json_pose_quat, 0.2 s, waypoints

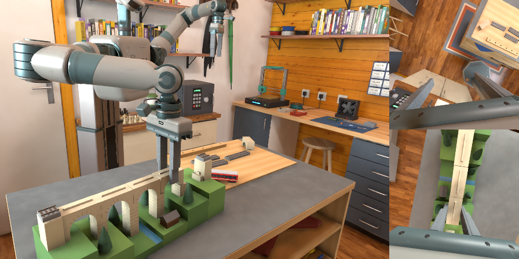R 551 -557 138, 0 0 -100, -91 42 0, 36. L 388 400 435, 0 0 -100, 0 -100 0, 128. Base. Camera 835 -1153 470, -32 90 -29, 94 35 4
{"right": {"position": [0.551, -0.557, 0.138], "rotation": [0.002, -0.539, 0.842, -0.001], "gripper": 0.036}, "left": {"position": [0.388, 0.400, 0.435], "rotation": [0.001, 1.000, 0.000, 0.000], "gripper": 0.128}, "base": [0.000, 0.000, 0.000]}

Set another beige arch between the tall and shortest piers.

{"right": {"position": [0.550, -0.558, 0.134], "gripper": 0.000}, "left": {"position": [0.388, 0.401, 0.435]}}
